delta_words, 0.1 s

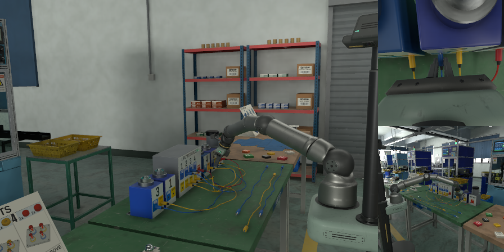R 149 534 1982, -36 90 23, 40 -8 91, 12. Base. Camera 587, 0 15 99, 100 3 0

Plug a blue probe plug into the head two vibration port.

R left 12 away 4 tipaway 1 tipleft 1 close 12 B500500500
